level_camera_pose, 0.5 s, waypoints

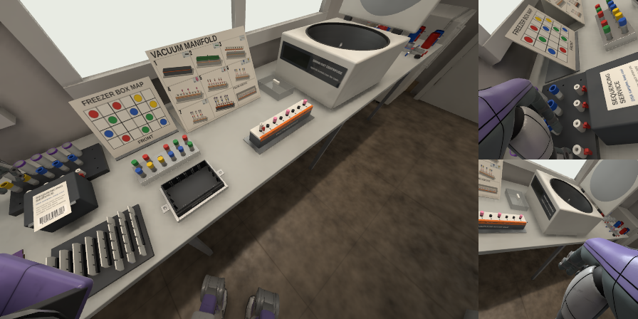R 397 130 104, 0 100 0, 21 0 98, 96, tips 15 -12 123, 21 106 124, 4 106 125, -13 107 122. L -626 392 199, 0 100 0, -46 0 -89, 13, tips 15 -27 124, 15 -66 125, 6 -44 74, -10 -40 66. Base. Head 12 54. Camera 1244, 0 81 58, 100 0 0
R599533276500600500521500598096t500500500i500500500m500500500r500500500 L344598300500600500454500411013t500500500i500500500m500500500r500500500 B500500500 E500500

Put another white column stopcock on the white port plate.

L344610299500600500454500411013r500500499 E501500
